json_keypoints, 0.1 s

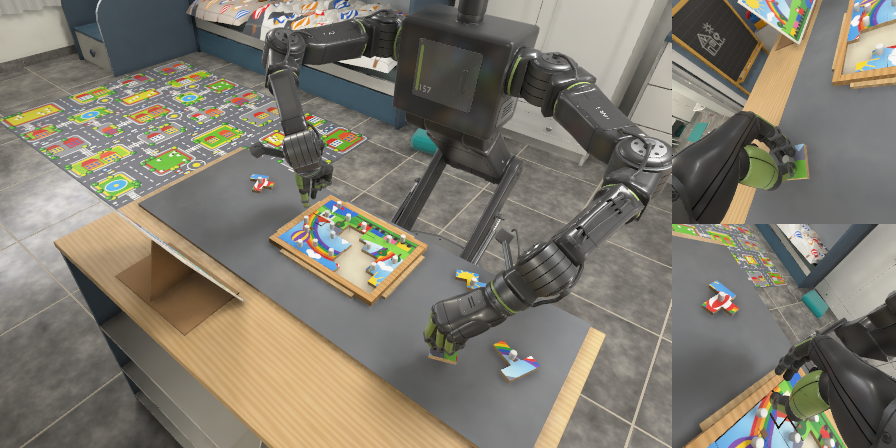R 447 -135 71, 2 1 -100, -89 -46 -2, 23, tips 15 28 124, 24 65 125, 7 65 125, -10 40 66, -21 39 59. L 600 324 72, 1 0 -100, -67 74 -1, 5, tips 15 -36 124, 24 -56 125, 6 -56 126, -10 -40 64, -21 -39 57. Base. Camera 1093 455 732, -60 -47 -65, -63 78 3
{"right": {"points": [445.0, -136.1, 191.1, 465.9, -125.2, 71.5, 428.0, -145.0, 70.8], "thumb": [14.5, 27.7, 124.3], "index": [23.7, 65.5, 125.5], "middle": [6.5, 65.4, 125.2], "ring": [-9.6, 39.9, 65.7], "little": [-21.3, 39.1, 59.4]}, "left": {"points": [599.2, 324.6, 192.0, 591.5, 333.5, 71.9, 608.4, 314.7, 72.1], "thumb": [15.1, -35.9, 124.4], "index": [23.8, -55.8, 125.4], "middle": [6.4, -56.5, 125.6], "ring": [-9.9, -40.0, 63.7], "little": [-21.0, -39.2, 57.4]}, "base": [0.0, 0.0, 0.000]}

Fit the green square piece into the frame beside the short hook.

{"right": {"points": [441.6, -186.5, 192.3, 459.3, -172.7, 72.5, 425.5, -199.2, 72.2], "thumb": [14.5, 27.9, 124.3], "index": [23.5, 66.0, 125.2], "middle": [6.5, 65.8, 125.3], "ring": [-9.6, 39.8, 65.6], "little": [-20.9, 39.1, 58.7]}, "left": {"points": [584.6, 294.7, 201.6, 577.8, 300.8, 81.5, 592.8, 287.5, 81.6], "thumb": [15.2, -39.5, 123.7], "index": [23.3, -54.6, 124.8], "middle": [6.3, -54.4, 124.7], "ring": [-10.0, -40.1, 64.3], "little": [-20.6, -39.2, 57.4]}}
